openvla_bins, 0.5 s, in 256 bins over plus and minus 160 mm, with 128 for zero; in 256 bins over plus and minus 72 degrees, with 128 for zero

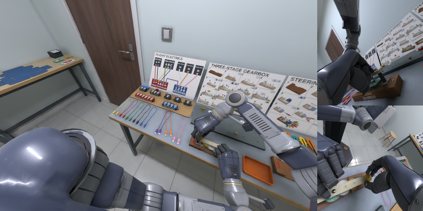R 212 159 537, 1 71 70, -95 22 -21, 18, tips 14 30 124, 24 63 125, 6 63 125, -10 41 57, -21 41 52. L 305 206 508, 10 -21 97, -5 98 21, 0, tips 21 -44 80, 17 -51 125, 6 -43 74, -10 -40 66, -22 -38 60. Base. Camera 573, 0 -71 -70

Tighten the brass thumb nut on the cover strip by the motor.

128 128 128 128 197 195 7 128 129 128 128 128 128 128 128 128 127 129 128 128 129 127 128 128 128 128 128 128 0 128 128 128 128 128 128 128 128 128 128 128 128 128 128 128 128 128 128
